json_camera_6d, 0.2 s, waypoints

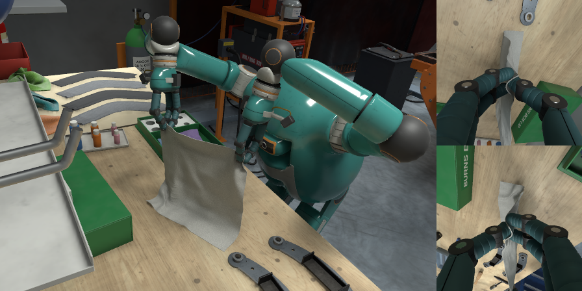R -140 -53 948, -3 98 21, 51 -17 85, 0, tips 0 -5 144, 12 4 146, -12 6 145. L 55 23 843, -30 89 35, -51 16 -85, 0, tips 0 6 146, 12 -2 147, -12 -6 147. Base. Camera 654, 7 -86 -51
{"right": {"position": [-0.140, -0.053, 0.948], "rotation": [-0.862, -0.134, 0.489, 0.506, -0.165, 0.847], "gripper": 0.000, "thumb": [0.000, -0.005, 0.144], "index": [0.012, 0.004, 0.146], "middle": [-0.012, 0.006, 0.145]}, "left": {"position": [0.055, 0.023, 0.843], "rotation": [0.808, 0.428, -0.406, -0.510, 0.161, -0.845], "gripper": 0.000, "thumb": [0.000, 0.006, 0.146], "index": [0.012, -0.002, 0.147], "middle": [-0.012, -0.006, 0.147]}, "base": [0.000, 0.000, 0.000]}

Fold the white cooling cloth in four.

{"right": {"position": [-0.132, -0.048, 0.964], "rotation": [-0.855, -0.153, 0.495, 0.517, -0.197, 0.833], "gripper": 0.000, "thumb": [0.000, 0.004, 0.139], "index": [0.012, -0.003, 0.143], "middle": [-0.012, -0.002, 0.142]}, "left": {"position": [0.062, 0.029, 0.860], "rotation": [0.811, 0.418, -0.409, -0.519, 0.192, -0.833], "gripper": 0.000, "thumb": [0.000, -0.010, 0.138], "index": [0.012, 0.010, 0.141], "middle": [-0.012, 0.005, 0.141]}, "base": [0.000, 0.000, 0.000]}
